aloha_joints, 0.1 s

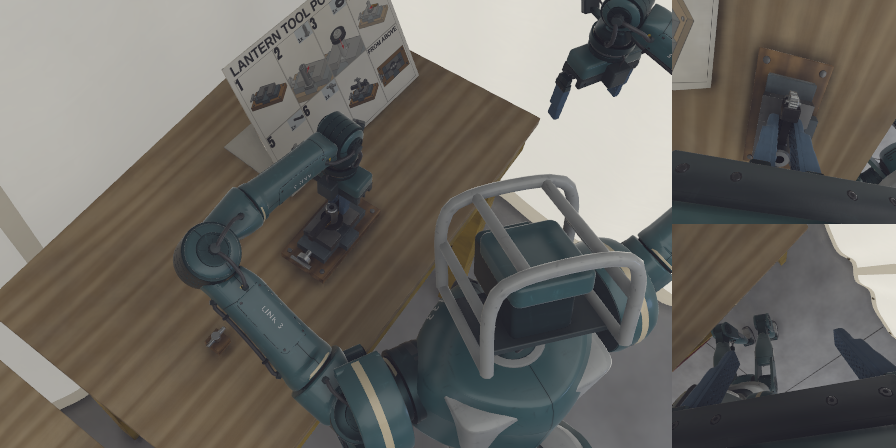R joints -8 128 43 95 -46 112 -148, 333 -333 1143, 0 0 -100, 0 -100 0, 110. L joints 120 26 -105 99 -64 85 7, 432 77 942, 0 0 -100, -87 -49 0, 14. Torso joints 255. Base. Camera -229 393 2096, 46 -22 -86, -42 -91 0
[2.087, 0.456, -1.837, 1.723, -1.122, 1.483, 0.125, 0.13, -0.145, 2.229, 0.756, 1.666, -0.804, 1.950, -2.580, 1.00, 0.255, 0.000, 0.000, 0.000]

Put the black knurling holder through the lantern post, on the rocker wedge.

[2.086, 0.456, -1.837, 1.725, -1.123, 1.481, 0.126, 0.20, -0.145, 2.229, 0.756, 1.666, -0.804, 1.950, -2.580, 1.00, 0.255, 0.000, 0.000, 0.000]
